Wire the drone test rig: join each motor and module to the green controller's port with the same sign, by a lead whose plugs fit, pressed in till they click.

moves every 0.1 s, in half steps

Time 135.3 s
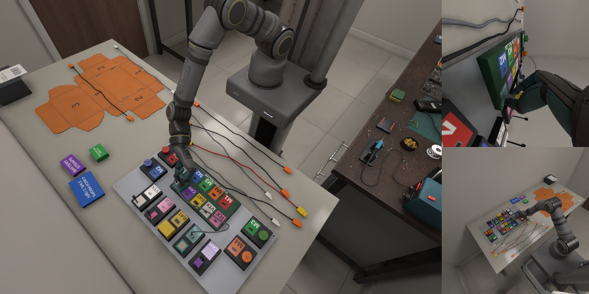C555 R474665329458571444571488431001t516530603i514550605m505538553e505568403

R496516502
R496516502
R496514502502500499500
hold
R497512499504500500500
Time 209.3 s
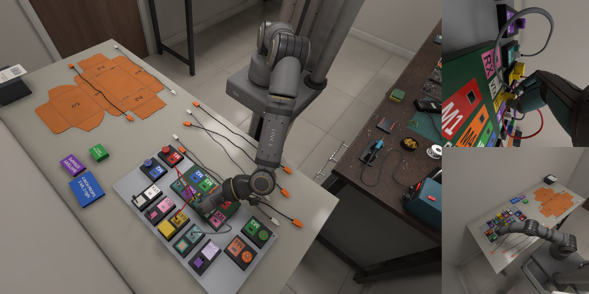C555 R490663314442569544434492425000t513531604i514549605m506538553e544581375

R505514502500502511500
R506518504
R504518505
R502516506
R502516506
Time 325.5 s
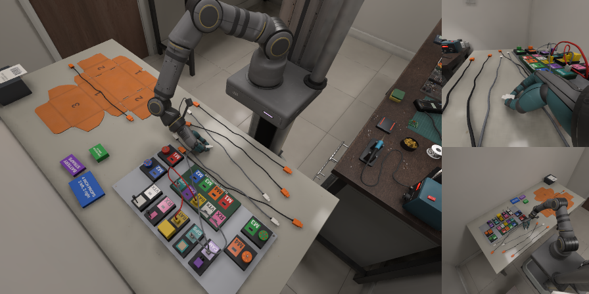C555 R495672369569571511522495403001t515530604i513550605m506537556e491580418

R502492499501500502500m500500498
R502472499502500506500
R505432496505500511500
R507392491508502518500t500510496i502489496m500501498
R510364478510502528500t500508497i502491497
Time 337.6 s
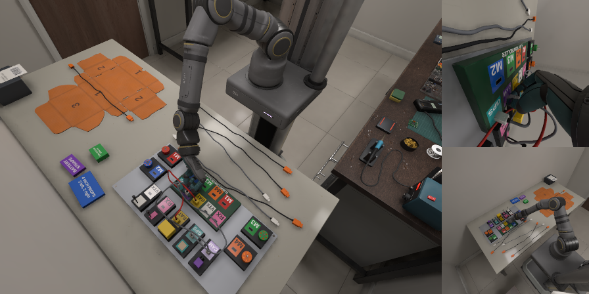C555 R482666322456572446579503439000t513532603i513551605m506538553e498572411

Rt501500500i499502500
Rt501499500i500502500
Rt501499499i500502500
Rt501499499i500504500
Rt501499499
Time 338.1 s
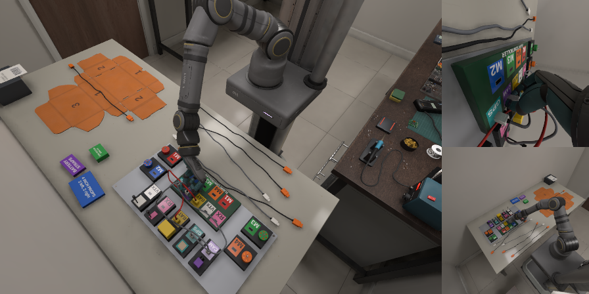C555 R482667322456572446579503439005t514529603i513553605m506538553e498572411

R500500500i500504501
R500494500i500504501
R500484500t499498501i501500500m499498509
R500474500496498491500t498495502i500499500m499499507
R498468501493496483500
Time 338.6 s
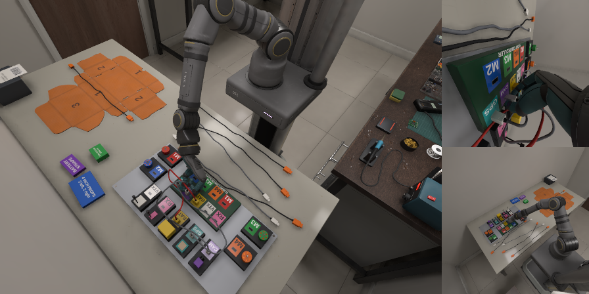C555 R483665322457572446579502439008t513526604i513556605m505536559e498571411

R496472502488494477500m500501503
R495478504488494477500t500499500m500500502
hold
R498494501496498491500m500500501
hold
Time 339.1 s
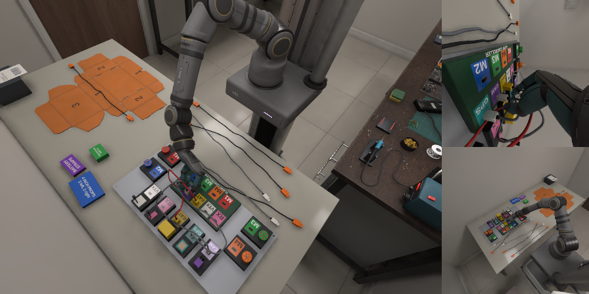C555 R482660322468573440581488442011t513523604i513556605m505537562e498571412

R500500500
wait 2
R501498502
Rt500502500i500498500
Rt500504500i500496500
R500498500t500504500i500496500
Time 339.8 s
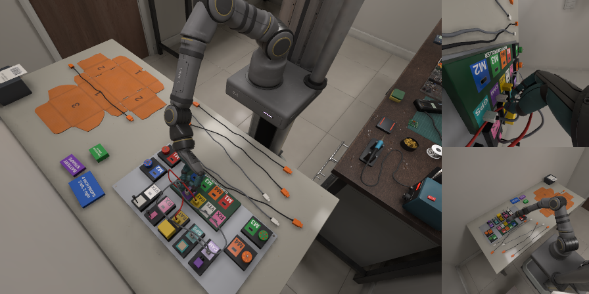C555 R483660322469574440581487442007t513525604i513553605m505537562e498571412

Rt500504500i500495500
Rt500504500i500495500
Rt500504500i501495500
Rt500504500i501495500
Rt500504500i501495500
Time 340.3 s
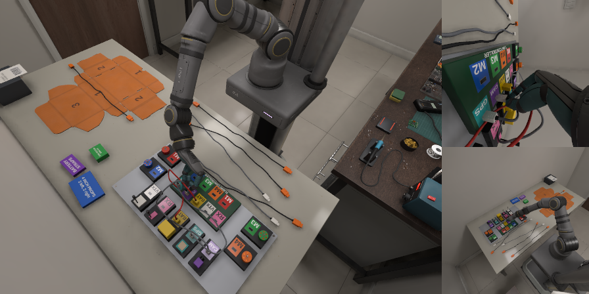C555 R483660322469574440581487442000t513531604i514546606m505537562e498571412

Rt500504500i501495500
Rt500504500i501494499
Rt500505500i501494498
Rt500506500i501494498
Ri500497499
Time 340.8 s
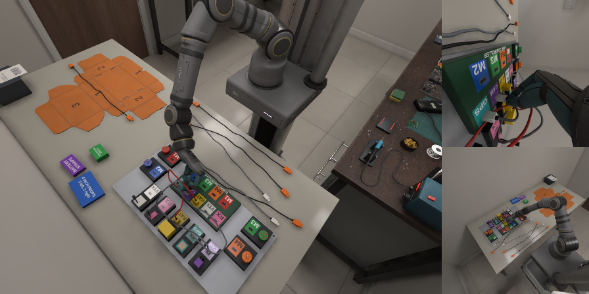C555 R483660322469573440581487442000t513533606i514545606m505537562e498570412

Rt500511496i501488496m500500499
Rt502518491i503480491m500500497
Rt503524488i505474487
Rt502521491i504479490m500500497
R498506501t501514495i503486494m500500497
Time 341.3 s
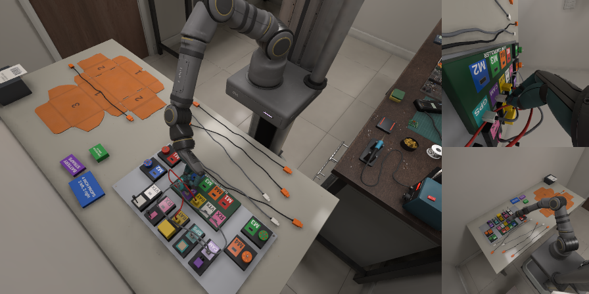C555 R483660322469573440581487442000t513534605i514542605m505537559e498571412

R497510499t501512496i502488495
R497516499497498499500t501513495i502487495m500500497
R496520500497496497500t501515494i503485493
R494524501t502517493i502482492m500500498
R492528501498496496500t503518493i500481491m500500498
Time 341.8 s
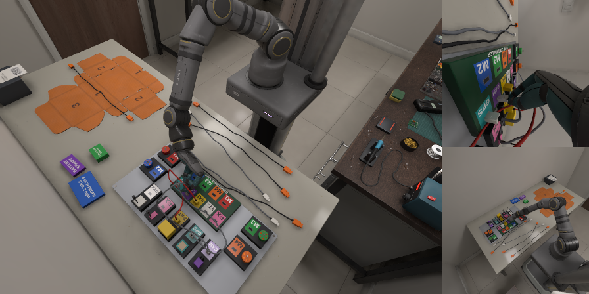C555 R483661322471572437582485444000t510536604i515543606m505537555e497573412

R491528500498496496500t504519492i503478489
R491526500498496496500t505521491i504476488m500501498
R492526501
hold
Rt506519491
R493524499504500498500
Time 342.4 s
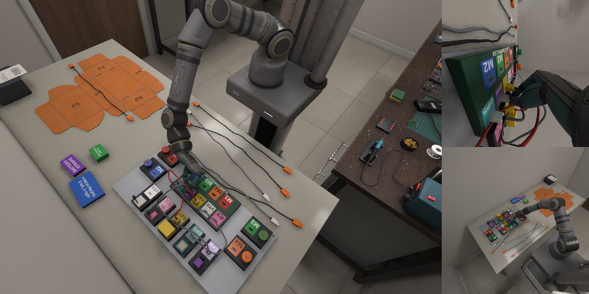C555 R482663322474571435583482447000t509539603i514543605m505538553e496575411

hold
hold
hold
R497510499
R500500500i505477488
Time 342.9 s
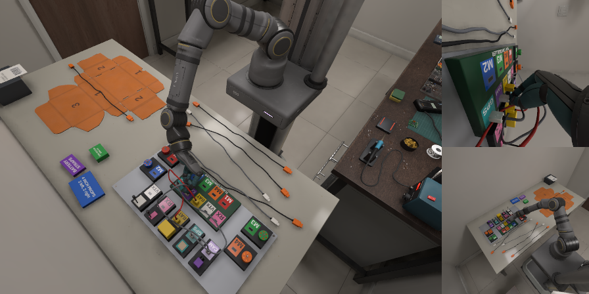C555 R482662322474572435583482447000t509539603i514543605m505538553e496575411

R500498500t506511495i503484493m500499502
Rt505498499i501498498m500498506
Rt504489501i499509500m500500507
Rt505488501i499511500m500500507
Rt505488501i498511500m500500502
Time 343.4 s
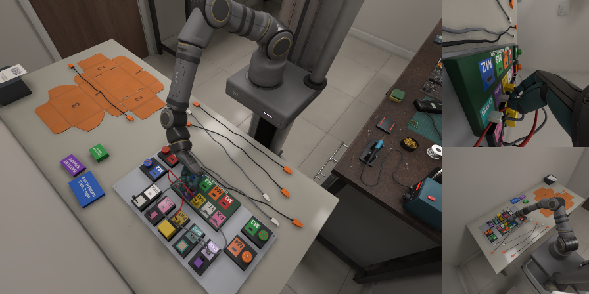C555 R482662322474573436583483446002t511529604i513550605m505537561e496574411

Rt504491501m500500502
Rt502496501i500502500
R500498500t499501500i500499500
R502494504t499503500m500500501
R503488507
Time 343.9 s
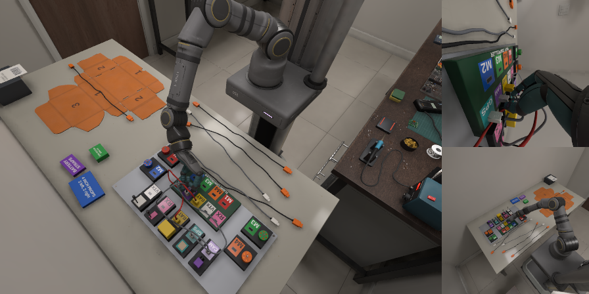C555 R483662322474573436583483446007t513525604i513553605m505537562e496574412

R505482517e502484519
R509474526498502501500
R518458551499502503500
R527442571500504504500
R530436581499508513500
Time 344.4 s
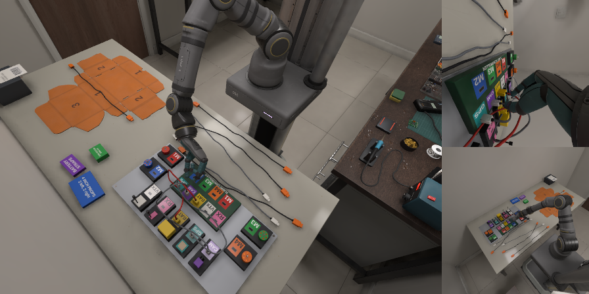C555 R486654331471572436582484445006t513526604i513553605m505537562e499566418

R527442578501516523500
R522456565506518534500
R516468552512520538500
R511478541516518541500
R508484534519516540500
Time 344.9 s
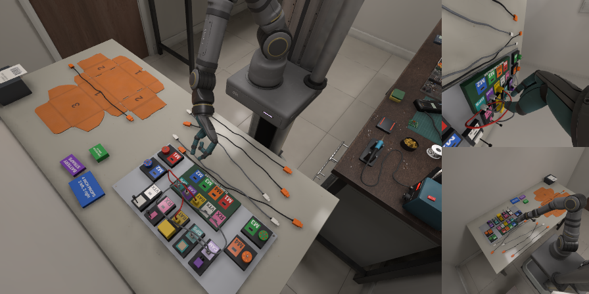C555 R489645344446565446575508434006t513526604i513553605m505537562e514550427

R505486533522514541500
R503488532524512540500
R500490530528510540500
R496492530536506537500
R496492530545502533500
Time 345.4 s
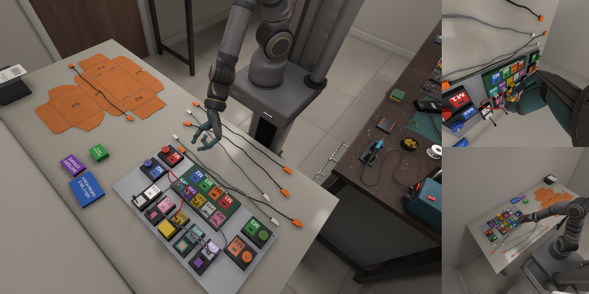C555 R489643351426555463564541435006t513526604i513553605m505537562e530543425

R492494532553500527500
R489496531559496520500
R486498528562492512500t500498500i500502500e487502499
R483500527565490504500e465510495
R482502525566488497500e452516486
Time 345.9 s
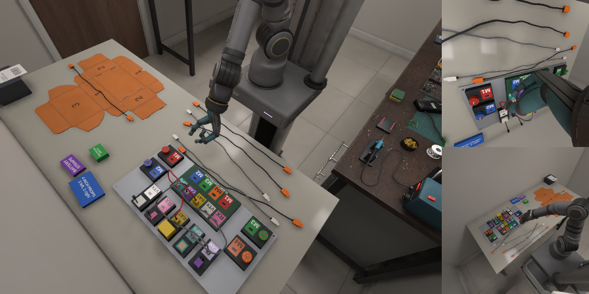C555 R486643357420558483560571463009t513524604i513554605m505537562e532542425

R482504523568486490500e440524478
R480506524567484484500
R479508522565482478500
R477512523565482474500
R476514521563480470500
